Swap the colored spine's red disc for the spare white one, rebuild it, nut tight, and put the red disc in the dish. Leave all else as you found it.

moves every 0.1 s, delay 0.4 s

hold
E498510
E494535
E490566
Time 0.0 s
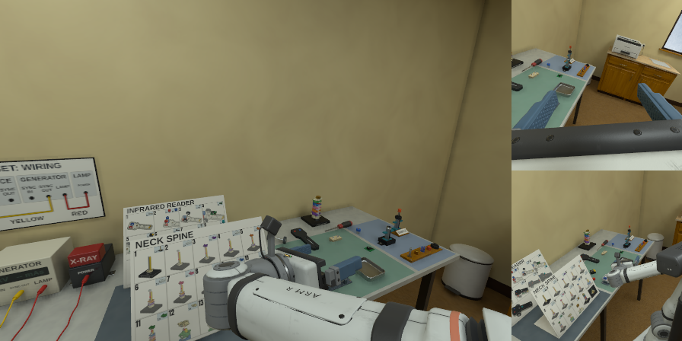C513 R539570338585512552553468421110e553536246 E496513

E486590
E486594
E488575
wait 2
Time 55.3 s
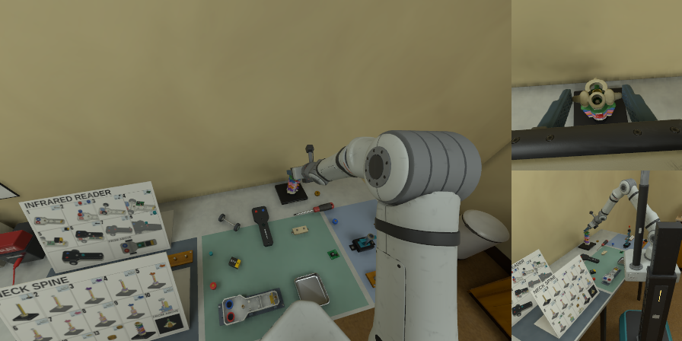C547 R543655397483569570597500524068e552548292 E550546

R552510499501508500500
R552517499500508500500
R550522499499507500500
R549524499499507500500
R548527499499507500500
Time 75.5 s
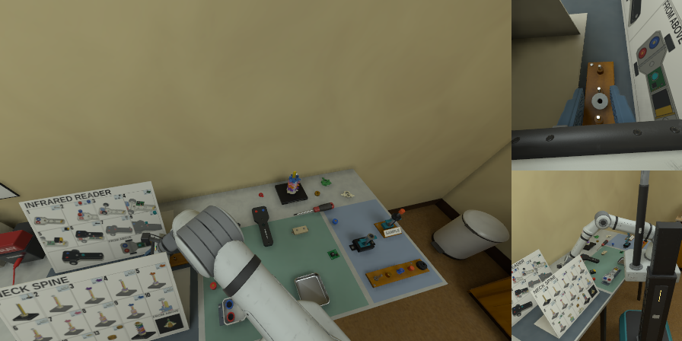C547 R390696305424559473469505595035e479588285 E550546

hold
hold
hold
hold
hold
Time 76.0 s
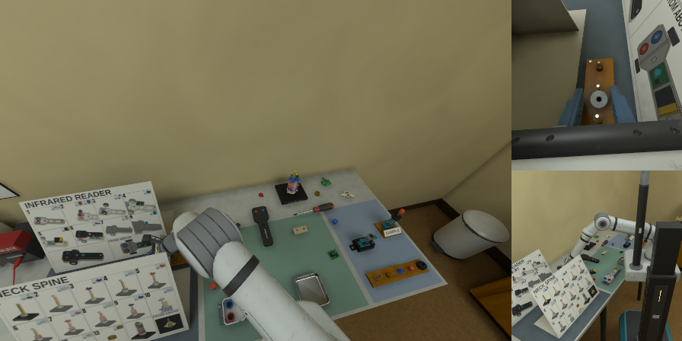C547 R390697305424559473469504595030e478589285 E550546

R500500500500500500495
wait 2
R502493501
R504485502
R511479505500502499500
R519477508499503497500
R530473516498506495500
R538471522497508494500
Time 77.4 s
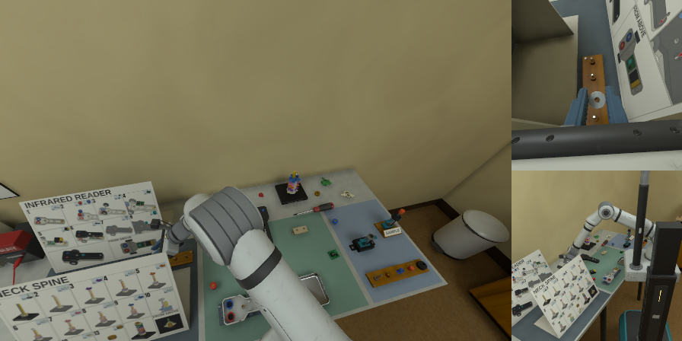C547 R407680315426564480482510598023e490570286 E550546

R544476532499513494500
R544477531499513494500
R545478531499514494500
R546479531499514494500
R547479531500515494500
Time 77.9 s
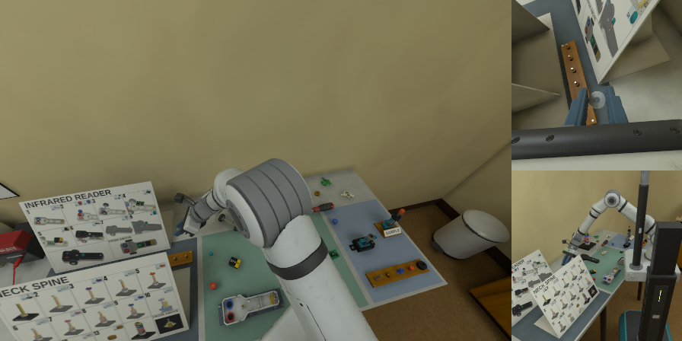C547 R429667331431572493504513599023e506555285 E550546

R548479530500515495500
R548480529500515495500
R549481529501516495500
R550482528501516495500
R551483526501516496500
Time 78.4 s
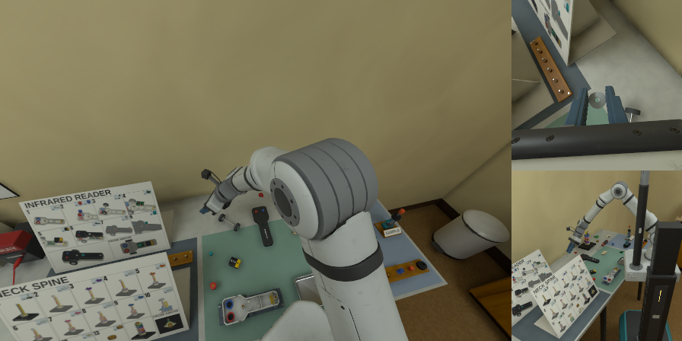C547 R456654349439578511534513593023e520545283 E550546

R551484526501517496500
R552485525501517496500
R553486524501517496500
R554488523501517497500
R555489523502517497500
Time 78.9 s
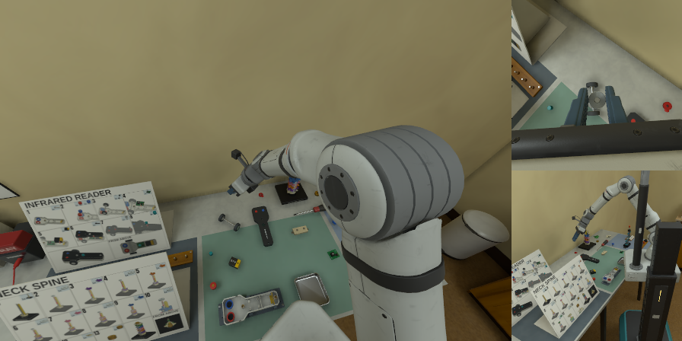C547 R480646362450582527558509581023e532539279 E550546

R556492522502517497500
R556494520501518497500
R557498519501518498500
R557502519501517498500
R555510519500516498500
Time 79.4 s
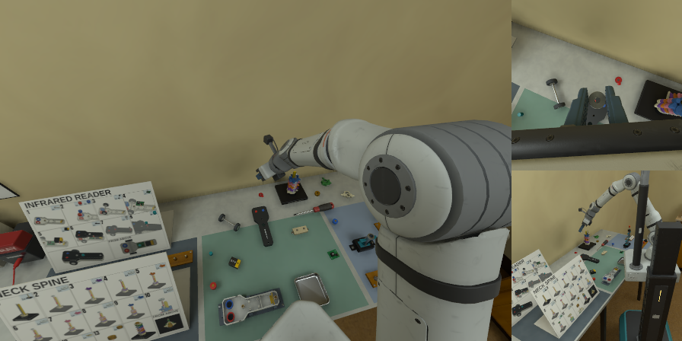C547 R508640375465583542580503560023e541536277 E550546

R551518519499515498500
R539529519498513498500
R526535518498509498500
R513531513498505499500
R504522507
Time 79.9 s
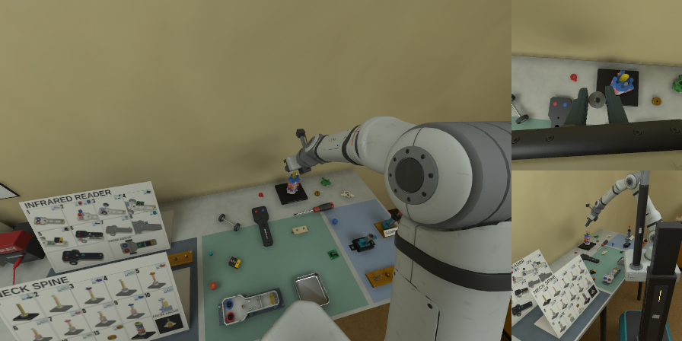C547 R537643386481584551594501533023e550539281 E550546

R500511502500501500500
hold
hold
hold
R499500501
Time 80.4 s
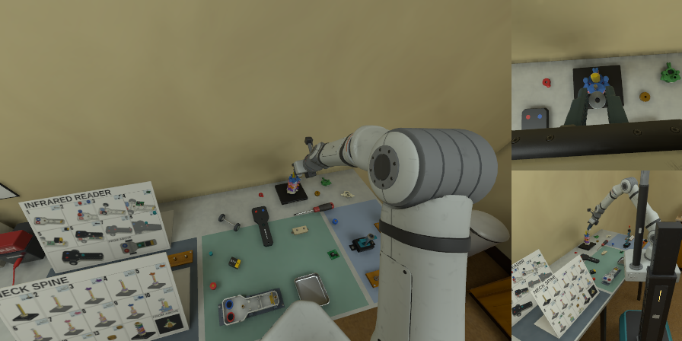C547 R544656392487586550597500524023e552547291 E550546

R499500503
R498501505
R498501506
R498501505
R498501505
R498501505
R498501505
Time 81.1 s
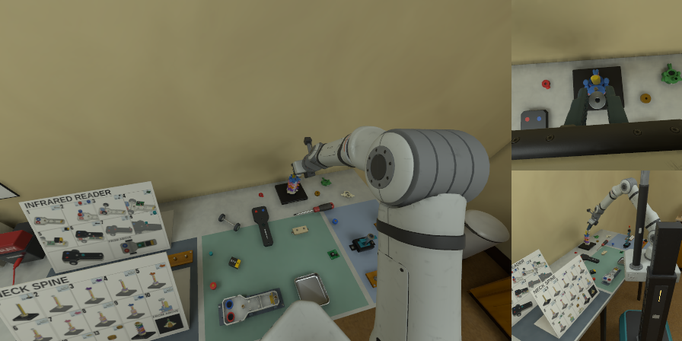C547 R544657393487586550597500524023e551548292 E550546

R499503504
R500504502
R500505501
R500506500
R500506500
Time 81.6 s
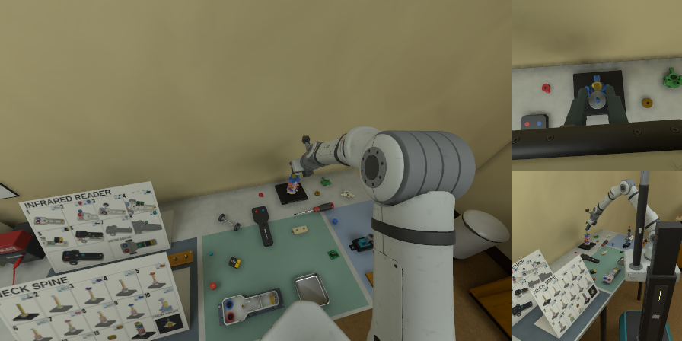C547 R543658396487586550597500524023e551550294 E550546

R500505500
R500505500
R500506499
R500506500
R500506500
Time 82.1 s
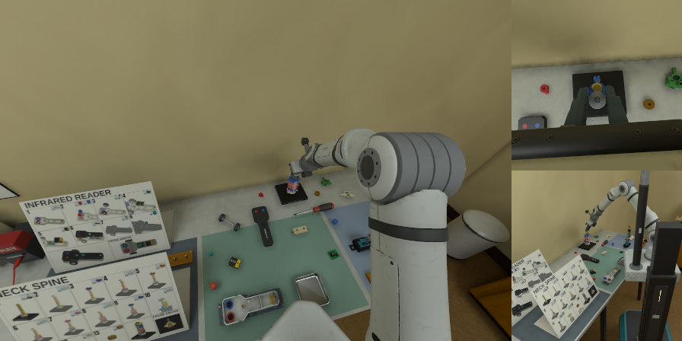C547 R543661396487586550597500524023e551551295 E550546

R500506500
R500506499
R500505500
R500505500
R500506500
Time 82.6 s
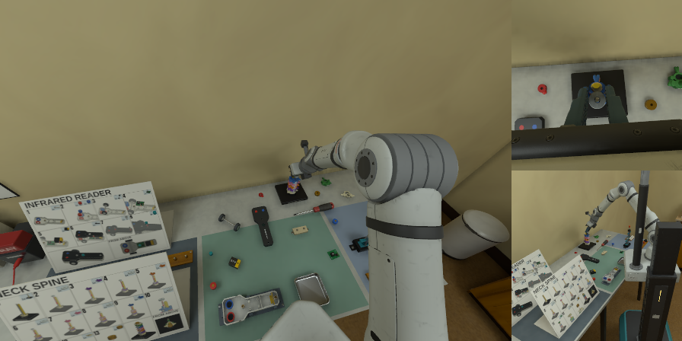C547 R543664396487586550597500524023e551553297 E550546

R500506500
R500506500
R500506499
R500505499500500500512
R500503500
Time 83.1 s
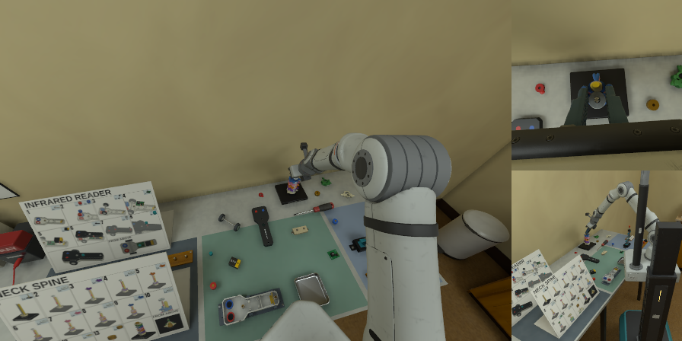C547 R543667396488586550597500524023e551555298 E550546

hold
hold
hold
hold
R500493498
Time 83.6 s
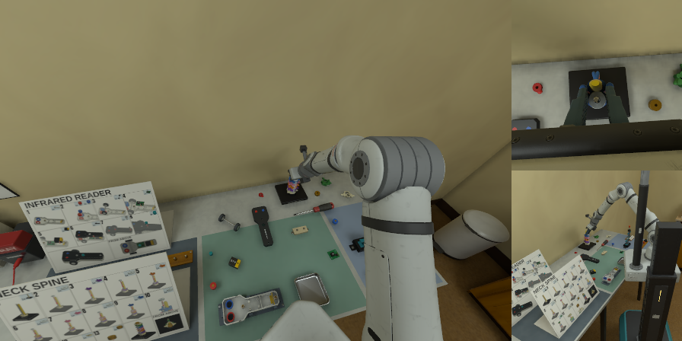C547 R543669396488586550597500524033e551556299 E550546

R500486496
R502475492
R504469488
R511471483500500501500
R520481479500500502538
R532496481500501504500
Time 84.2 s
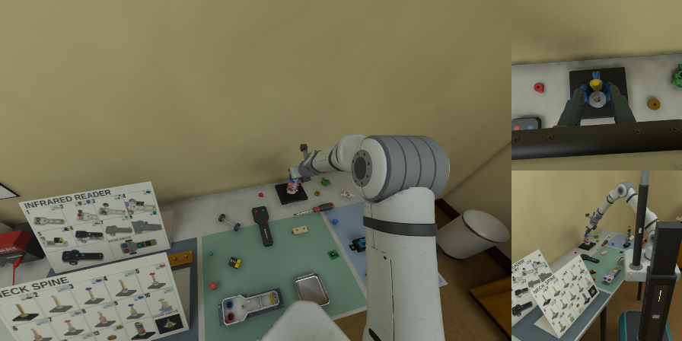C547 R543666395487586550597500524035e551552296 E550546

R541509487500502504500
R545520497501502504500
R544525507503502504500
R542527515505502503500
R539527520506502502500
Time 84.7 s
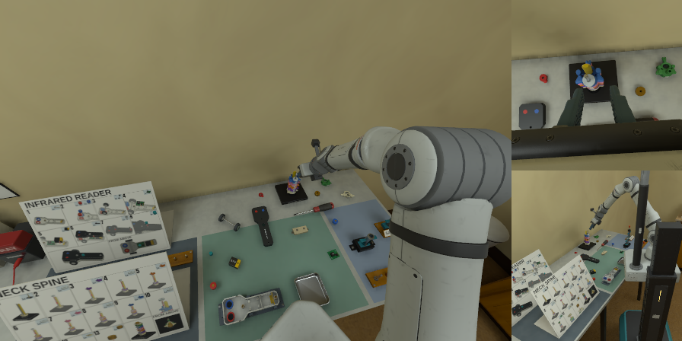C547 R556657386484585550597504523046e558545288 E550546

R536527524507501500500
R534528528508501499500
R533529530509501499500
R530530531509501498500
R525531529508500497500
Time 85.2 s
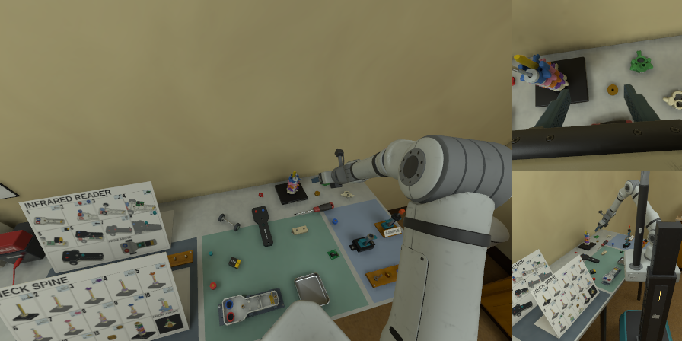C547 R575670393482580557598508520073e572558298 E550546

R520531525507500497500
R512525516505500498500
R505516508503501499500
R501507503
hold
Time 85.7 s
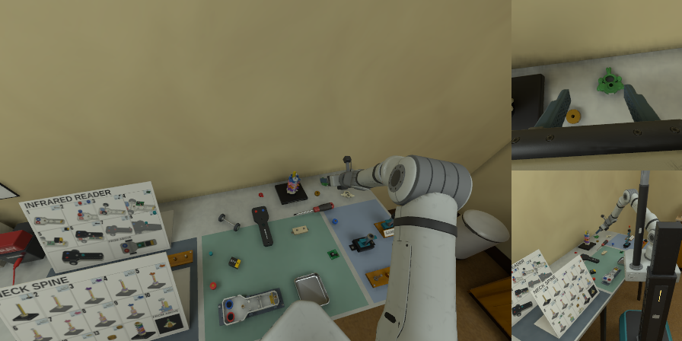C547 R591686408484572568598502520073e581579308 E550546

hold
hold
hold
hold
R500503502500499500496
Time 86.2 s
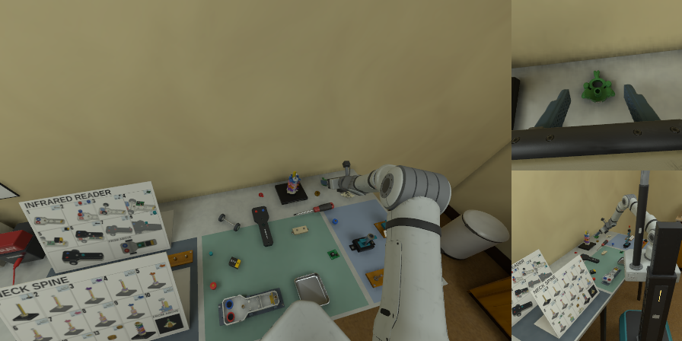C547 R593692411486570570598500519073e582584310 E550546

R499508505
R499515508
R498519509
R498518506
R499512503
R500505501
R500501500
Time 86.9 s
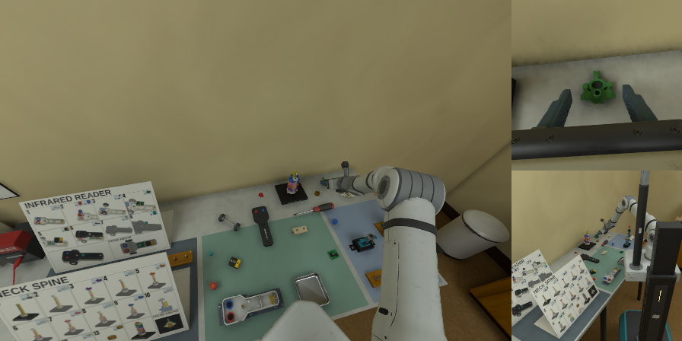C547 R593696414485570570598500520069e582590312 E550546

hold
R500500499500500500484
hold
hold
hold
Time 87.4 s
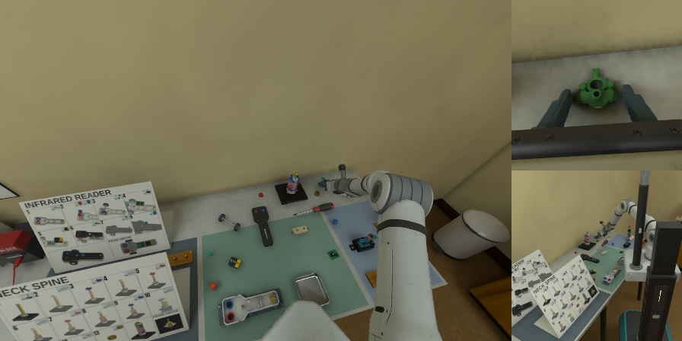C547 R593701415485570570598500520069e582593313 E550546

hold
hold
R500492500500500500496
R499483500
R495470498501501499500
R489460496502501499500
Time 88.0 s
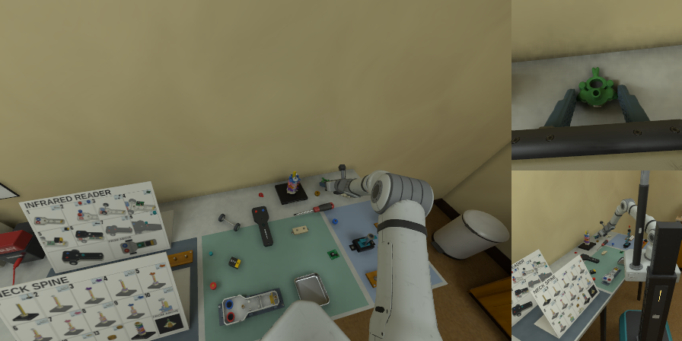C547 R593701415485570570598500520057e582593313 E550546

R480453493
R473453490501500500500
R468455488
R465458487
R462460486501499500500
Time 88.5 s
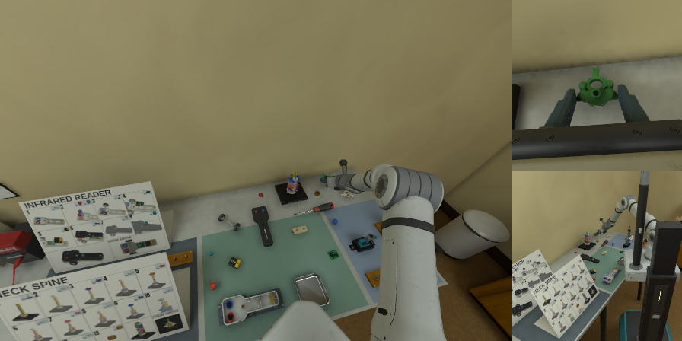C547 R590687414487568572598499519056e578578309 E550546

R461462485
R459465485501499500500
R457467484501498500500
R455472483500497500500
R454478483499497501500
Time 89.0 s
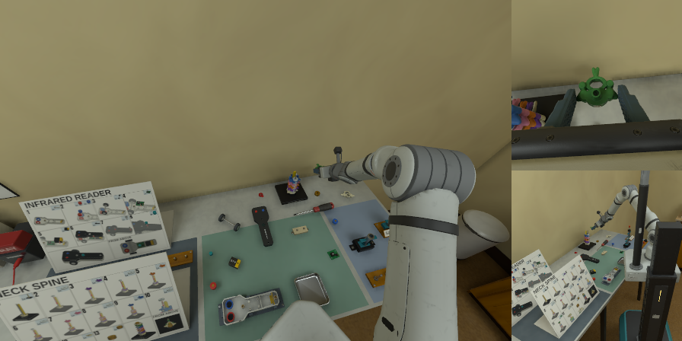C547 R572665407487567573598499519056e566558299 E550546

R461493485498498501500
R470507488497498500500
R483515493
R493516497498499500500
R499510499499500501500
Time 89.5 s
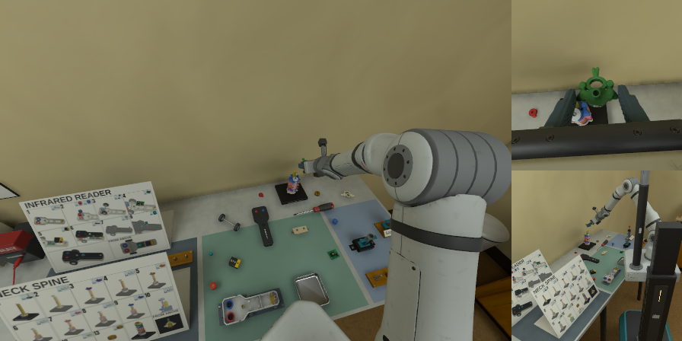C547 R549650398484567572597499523056e554545289 E550546

hold
hold
R500500500
R500501500
R501503500
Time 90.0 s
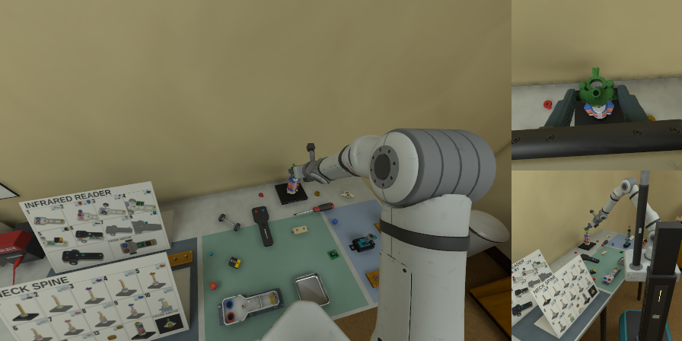C547 R543656395482569570597500524056e552547291 E550546

R501504500500499500500
R500505500
R500506499
R500506499
R500505500
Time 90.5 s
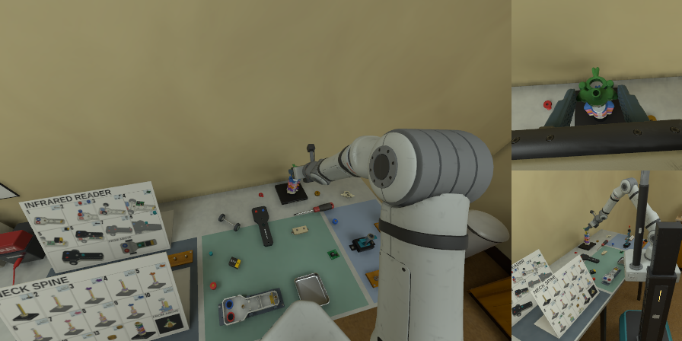C547 R543657395482569570597500525056e553548292 E550546

R500505500
R500505500
R500506500
R500506500
R500506500
